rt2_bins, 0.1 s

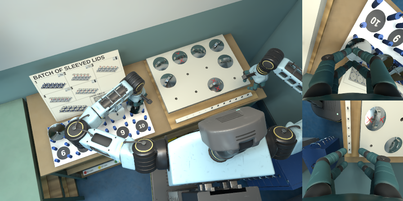R 400 -302 1007, 0 0 -100, 97 26 0, 25, tips 19 -21 131, 19 21 131, -19 20 131, -19 -21 131. L 394 252 922, 0 -1 -100, -71 71 -1, 0, tips 19 7 131, 19 -9 131, -19 -6 130, -19 5 130. Base. Camera -45 227 2057, 36 -3 -93, -10 -100 0

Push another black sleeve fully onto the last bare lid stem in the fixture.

0 128 128 128 128 128 128 197 128 128 128 128 128 128 128 128 128 128 128 128 128 129 127 128 128 128 255 128 128 128 128 128 128 128 128 128 128 128 128 128 128 128
